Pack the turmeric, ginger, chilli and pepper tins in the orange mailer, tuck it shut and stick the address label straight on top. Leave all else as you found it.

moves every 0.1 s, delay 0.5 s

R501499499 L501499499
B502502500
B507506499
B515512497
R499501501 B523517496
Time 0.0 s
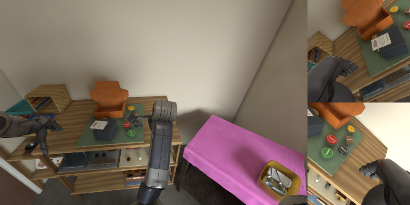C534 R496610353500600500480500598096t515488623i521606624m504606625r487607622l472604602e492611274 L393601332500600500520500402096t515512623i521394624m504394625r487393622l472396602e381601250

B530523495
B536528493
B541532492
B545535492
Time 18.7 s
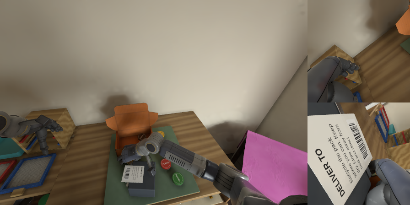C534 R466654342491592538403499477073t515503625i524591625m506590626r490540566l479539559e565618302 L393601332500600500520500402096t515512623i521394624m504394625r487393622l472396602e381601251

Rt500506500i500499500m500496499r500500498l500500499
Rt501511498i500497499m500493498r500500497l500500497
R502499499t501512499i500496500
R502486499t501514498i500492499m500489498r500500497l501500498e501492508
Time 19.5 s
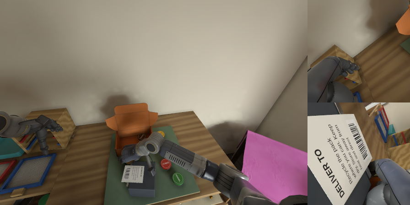C534 R466654342490592538403499477051t515514625i523581625m506579625r490540565l479539558e566618302 L393601332500600500520500402096t515512623i521394624m504394625r487393622l472396602e381601251

R498474511r500501497l500500498
R495485526
R492494539501501500500l500501498
R490498544502501501500r499501498
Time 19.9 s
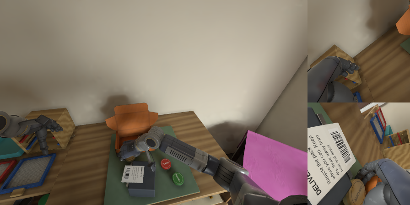C534 R466646342491592538403500477049t516515624i523579625m506577625r490540561l479540555e566614306 L393601332500600500520500402096t515512623i521394624m504394625r487393622l472396602e381601250

R490499544502501501500
R491499544502501501500e478482514
R492498541
R496498525
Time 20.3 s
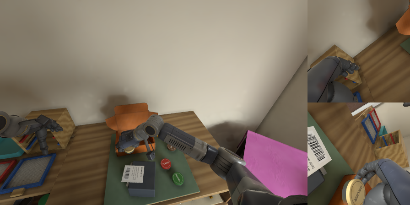C534 R465633349491592538403500477049t516514624i524579625m506577625r490541558l479540552e563607312 L393601332500600500520500402096t515512623i521394624m504394625r487393622l472396602e381601251

R500499507501500500500
hold
R502499498
hold
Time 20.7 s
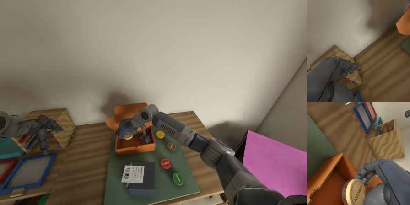C534 R460633368491591540402500479049t516514624i524579625m506577625r490542556l478541551e554600318 L393601332500600500520500402096t515512623i521394624m504394625r487393622l472396602e381601250

hold
R501500499
hold
hold
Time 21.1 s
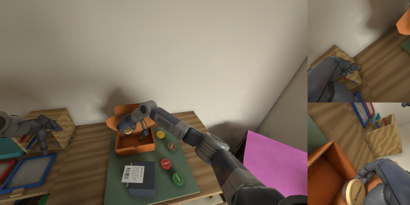C534 R459632375491591541402500479049t516514624i524579625m506577625r490542556l478541551e550597319 L393601332500600500520500402096t515512623i521394624m504394625r487393622l472396602e381601250

hold
R501512499
R501524499
R501528498
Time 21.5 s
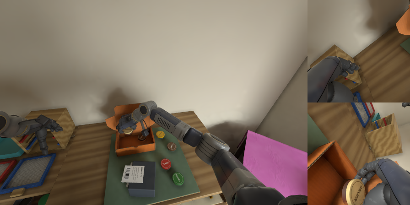C534 R459633375491591541402500479049t516514624i524579625m506577625r490542556l478541551e550598319 L393601332500600500520500402096t515512623i521394624m504394625r487393622l472396602e381601250

R501526499
R501525499
R501523499
R501519498
R501514499
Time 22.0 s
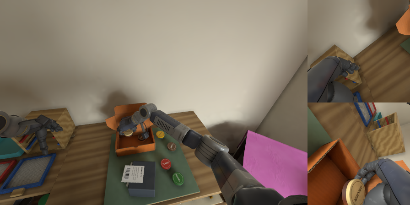C534 R459636375491591541402500479049t516514624i524579625m506577625r490542556l478541551e550600318 L393601332500600500520500402096t515512623i521394624m504394625r487393622l472396602e381601250

R501508499t499515498r500501500l500501500
hold
hold
hold
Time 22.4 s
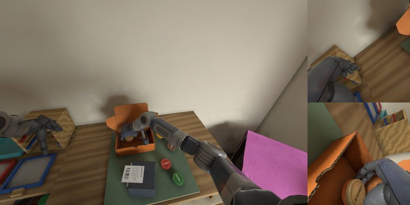C534 R458650375491591541402500479049t516514624i524579625m506577625r490542556l478541551e549605315 L393601332500600500520500402096t515512623i521394624m504394625r487393622l472396602e381601250

R502501499t500507499i500498500m500495499
R502499499t501500500i500501500m500499500
R502498499t500499500i500502500m500501500
R501494499t500498500i500503500m500503500e501494503
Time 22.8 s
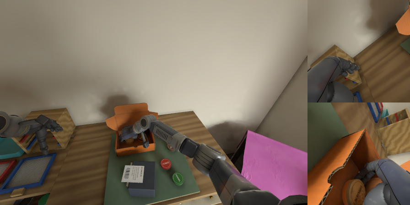C534 R458653375491591541402499479048t515514624i523578625m506577625r490542556l478542551e548607314 L393601332500600500520500402096t515512623i521394624m504394625r487393622l472396602e381601251

R501479499t500497500i500504500m500504500e503489506
R502464499t500496500i500504500m500506500r500499502l500499501e504486508
R503460498500501500500t500498500m500504500r500499504l501498505e505485509
R506461496499502500500l500499503
R518472487496505500500r500499506l501498505
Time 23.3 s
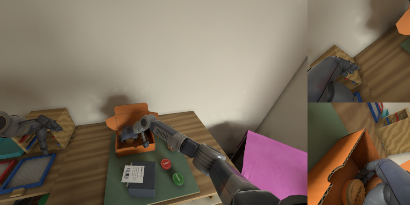C534 R459653375491591541402500479052t515512624i523580625m506579626r490543556l478542551e548606314 L393601332500600500520500402096t515512623i521394624m504394625r487393622l472396602e381601250

R530485479493508501500l500500503
R539494473491510501500r500499505
R542498470490511500500r500500502l500500502
R543500470489512500500r500500502l501499502e534513480
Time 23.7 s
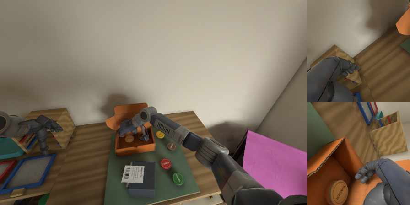C534 R459638375491591541402500480060t515509624i523584625m507584626r490542559l478541554e551601317 L393601332500600500520500402096t515512623i521394624m504394625r487393622l472396602e381601250

R543501470489512501500e533513477
R542506470490511501500
R541511471490511500500
R540517472489511500500
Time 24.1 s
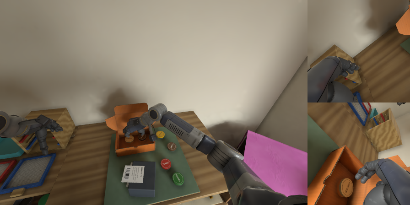C534 R473632365495595532400497493060t515509624i523584625m507584626r490540565l478540557e562603315 L393601332500600500520500402096t515512623i521394624m504394625r487393622l472396602e381601250

R539522472490511500500
R539524472490511500500
R536522474491510500500e512517459
R522513484495505500500
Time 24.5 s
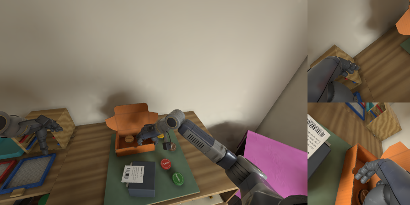C534 R491634352498598518401496511060t515509624i523584625m507584626r490540566l479539559e576610304 L393601332500600500520500402096t515512623i521394624m504394625r487393622l472396602e381601250

R507504495498501500500
hold
hold
hold
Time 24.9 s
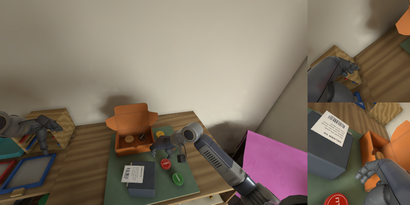C534 R508644339499600503404499528060t515509624i523584625m507584626r490540566l479539559e584621285 L393601332500600500520500402096t515512623i521394624m504394625r487393622l472396602e381601250

hold
R501508498t500494500i500507500m500507500
R501517498
R500519499
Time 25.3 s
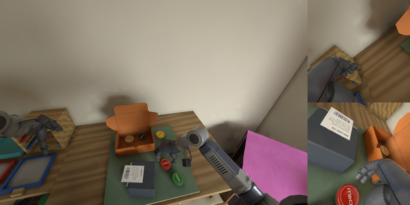C534 R512646337500600500405500531060t515509624i523584625m507584626r490540566l479539559e586623279 L393601332500600500520500402096t515512623i521394624m504394625r487393622l472396602e381601251

R500517499
R500511499
R501503499
hold
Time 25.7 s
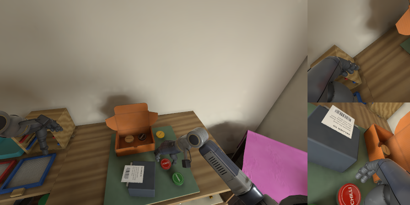C534 R512648337500600500405500531067t515506624i524588625m507588626r490540566l479539559e586623278 L393601332500600500520500402096t515512623i521394624m504394625r487393622l472396602e381601251

hold
hold
hold
Rt500509500i500491500m500492500
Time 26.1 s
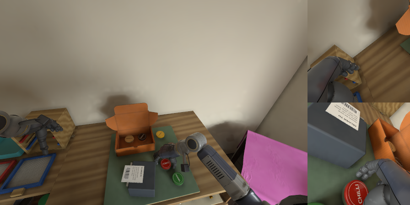C534 R512655337500600500405500531073t515503624i524591625m507591626r490540566l479539559e584626275 L393601332500600500520500402096t515512623i521394624m504394625r487393622l472396602e381601251

Rt500512500i500487500m500488500
Rt500512500i500487500m500488500
Rt500501500i500499500m500499500
Rt500504500i500499500m500499499r500500499
Rt501510499i500496500m500496499r500500497l500500498
Rt501515498i499492499m500493498
Rt501513498r500500497l501500497
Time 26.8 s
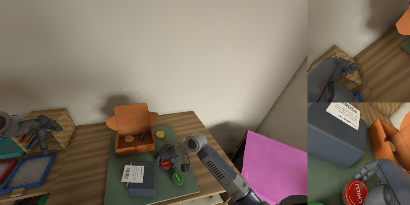C534 R512654337500600500405500531054t515512624i524581625m507582626r490540566l479539559e584626274 L393601332500600500520500402096t515512623i521394624m504394625r487393622l472396602e381601251

R500493500t501514498i499491499m499492499r500500497
R499480500r500500497l501501498
R495472504r500500497l500500498
R488470511500499500500r500500497l500500498
R481471517
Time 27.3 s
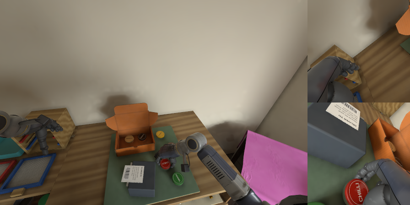C534 R512654337500600500405500531049t515516624i524579625m507580625r490540564l479539558e584626274 L393601332500600500520500402096t515512623i521394624m504394625r487393622l472396602e381601251

R476472521500498500500t500514498r500501497l500501498
R473475524500497500500e488474543
R472481525500497500500e484475539
R471489527500497500500r499501499l500501499e478479533
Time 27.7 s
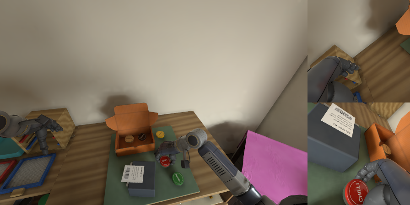C534 R511647338500600500405500531048t515516624i523578625m506579625r490540561l479540555e585623279 L393601332500600500520500402096t515512623i521394624m504394625r487393622l472396602e381601251

R469495528501497501500e474482529
R468499529501497501500
R468500530501498500500r500501499l500501499
R475500523501498500500
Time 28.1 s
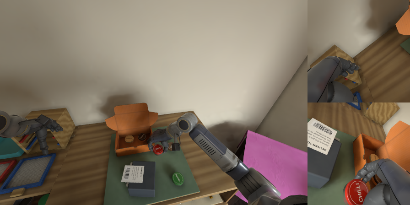C534 R501635347500600500404500528048t515516624i523578625m506579625r490541557l479540552e581613297 L393601332500600500520500402096t515512623i521394624m504394625r487393622l472396602e381601250

R489500509
hold
hold
hold
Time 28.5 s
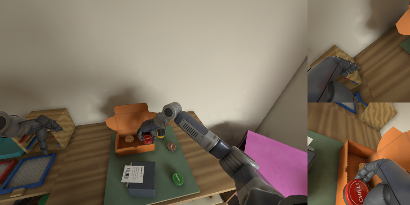C534 R487632360500600499403500523048t515516624i523578625m506579625r490542557l478541552e570604311 L393601332500600500520500402096t515512623i521394624m504394625r487393622l472396602e381601250

hold
R501512500
R501524500
R501528499
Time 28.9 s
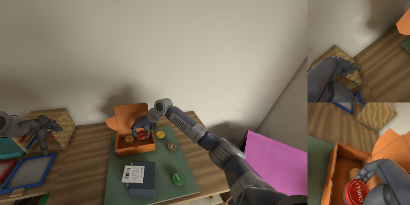C534 R480632366500600500402500521048t515516624i523578625m506579625r490542556l478542551e563601315 L393601332500600500520500402096t515512623i521394624m504394625r487393622l472396602e382601250

R501527499
R501526498
R501523499e499506496
R500519499
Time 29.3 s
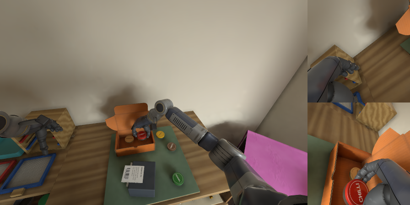C534 R480635366500600500402500521048t515516624i523578625m506579625r490542556l478542551e563602315 L393601332500600500520500402096t515512623i521394624m504394625r487393622l472396602e381601250

R501514499
R501508499
R501502499
hold
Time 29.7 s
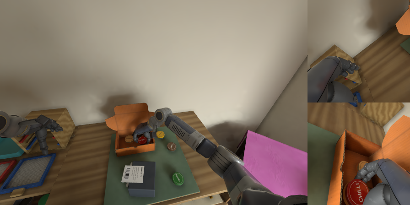C534 R480647366500600500402500521048t515516624i523578625m506579625r490542556l478542551e562608311 L393601332500600500520500402096t515512623i521394624m504394625r487393622l472396602e381601250

hold
R501498499t500511499i500494500m501495499r500501500 Lt500496501i500504501m500504500r500504500l500503502
R501497499t500504500i500498500m500498500r500501500 Lt500489501i500512501m500512500r500512500l500509505
R501496500t500499500i500501500m500501500r500499500 Li500513501m500512500r500512500
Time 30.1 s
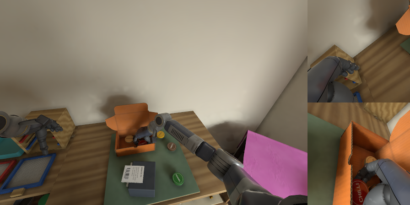C534 R480654366500600500402500521048t515516624i523578625m506579625r490542556l478542551e562609310 L393601332500600500520500402096t515512623i521394624m504394625r487393622l472396602e381601250

R501493499t500498500i500502500m499502500r500499500 Lt500487500i500511500m500512500r500512500l501509504
R500479499t500497500i500503500m500503500 Lt500488500i500511500m500512500r500512500l501510503
R501464499t500496500i500504500m500504500 Lt500487500i500511500m500512500r500512500l500510502
R503458499500502501500t501496500i500504500m500504500r500500503l500498503 Lt500487500i500511500m500512500r500512500l500512501
R506461500499505501500m500502500r500499503l500499503e507484508 Lt500499500i500502500m500504500r500506500l500506500
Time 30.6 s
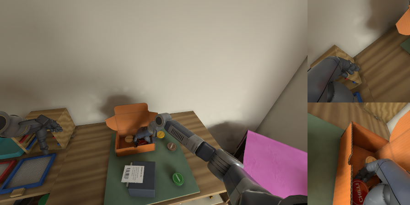C534 R480653366500600500402500521048t514515624i524578626m506579625r490543556l478542551e562609310 L393601332500600500520500402096t515510624i521397625m504396625r488396622l472397603e381601250

R514471503499513501500r500499507l501498505 Lt500489499i500505499m500503499r500505500l500505500
R522482505499521502500l501499503 Lt500499500i500504500m500503500r500503500
R528491506498526504500l500500502 Lt500496500i500505500m500505500r500504500l500504500
R531495508498530504500r500500502l501499503 Lt500499500
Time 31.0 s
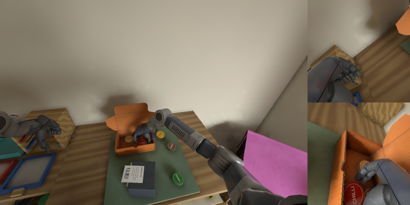C534 R480645366500600500402500521055t514512625i524582626m506582626r490542556l478542551e563606312 L393601332500600500520500402061t515492624i521416626m504415625r488415622l473413609e381601250

R530499507498531504500r500500502 Lt501484497i500508499m500503499
R528502506498531504500r500500502l501499503e512512485 Lt500498500i500501500m500501500
R525507506497531504500e508512486
R521511505497531504500l500500501e502514487
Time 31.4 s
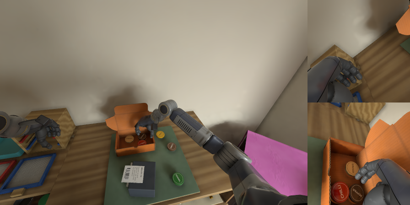C534 R485632367498600499408498540060t515509625i524584626m506584626r490541562l478540556e569604312 L393601332500600500520500402045t515482624i521423625m504421625r488423622l472421609e381601250

R518515505498532503500e496516487
R515518506498532503500e491515489
R511519509498531504500e487512494 Lt500501500
R508519514498531504500e483507501
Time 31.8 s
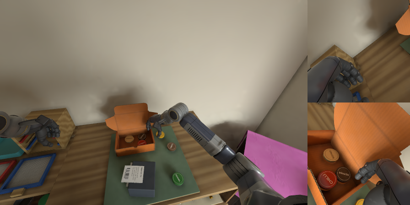C534 R496631371492600499432495573060t515509625i524584626m506584626r490541565l479539558e576609305 L393601332500600500520500402032t516475623i521429625m504426625r488425622l473423609e381601250

R503516523498531503500e478499512
R499512529498529503500e474492520
R498506520499518502500t500501500e482493515
hold
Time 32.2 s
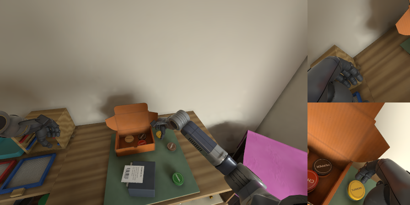C534 R506638374485599501480496598060t515509625i524584626m506584626r490541566l479539559e575616299 L393601332500600500520500402039t515480624i521426625m504426625r488425622l473423609e381601250

R501499499501501500500
R501498498
hold
hold
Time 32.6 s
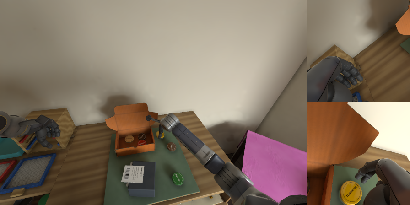C534 R507645384481598505526500597060t515509625i524584626m506584626r490541566l479539559e566617303 L393601332500600500520500402040t515481624i521426625m504426625r488425622l473423609e381601250

hold
hold
R500499499
hold
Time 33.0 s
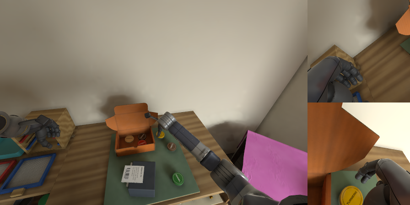C534 R507645386480598507531500595060t515509625i524584626m506584626r490541566l479539559e564616304 L393601332500600500520500402040t515481624i521426625m504426625r488425622l473423609e381601250

hold
hold
R501508499t500493500i500507500m500507500
R501517499
R502521499i500505500
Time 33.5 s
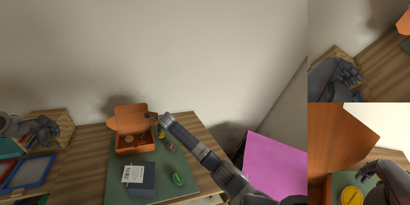C534 R507645386480598507531500595060t515509625i524584626m506584626r490541566l479539559e564616304 L393601332500600500520500402040t515481624i521426625m504426625r488425622l473423609e381601250

R502518499
R502511498
R501503499
hold
hold
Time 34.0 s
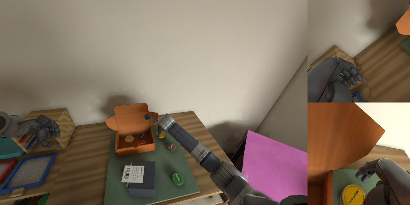C534 R507649386480598506531500595070t515505625i524590626m506590626r490541566l479539559e564617303 L393601332500600500520500402040t515481624i521426625m504426625r488425622l473423609e381601250

Rt500504500i500497500m500496500
R501500499t500511500i500489500m500488500
Rt500511500i500489500
Rt500510500i500489500m500488500
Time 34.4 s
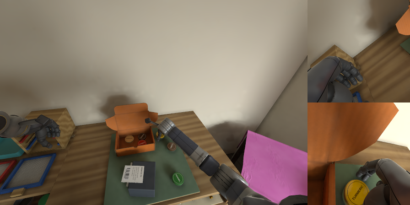C534 R507654386480598507531500595073t515503625i524591626m506591625r490541566l479539559e564619301 L393601332500600500520500402040t515481624i521426625m504426625r488425622l473423609e381601250

Rt500500499i500499500m500499500
Rt500504499i500498499m500498499r500500499l500500499
Rt501510499i499496499m500496499r500500497l500500497
Rt501514499i499494499m500493499l501500497
R501497499t501512499r500500497 L502500501501500498500
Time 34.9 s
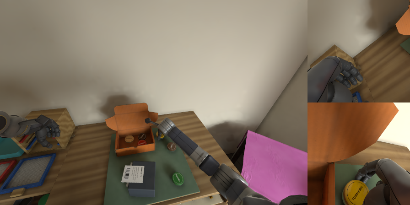C534 R507654386481598507531499595054t515512625i524580626m506582625r490541566l479539559e564619301 L393601332500600500520500402040t515481624i521426625m504426625r488425622l473423609e381601250

R501485498t500513498i500491499m500491498r500500497l501501497 L506503509503498490500
R501471497500497500500e506490508 L510507518506496481500
R501464493500488501500r500500497l500500498 L512509523508495477500
R502464488500480500500t501514498m500492499r500500497l500500498 L513510523508495476500
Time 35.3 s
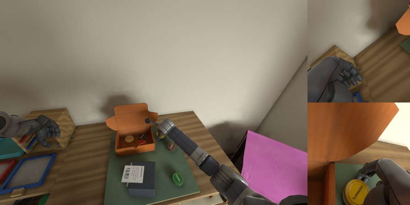C534 R507654386481598507531500595050t515515624i524579625m506580625r490541564l479539558e564619301 L393601332500600500520500402040t515481624i521426625m504426625r488425622l473423609e381601250

R500470485500475500500 L514510522508495476500
R496477484499472500500 L514510522509495476500
R493483485500471500500r500501498l500501499e513491502 L513510523509494477500
R490488486500471500500e511491504 L513511523508494477500
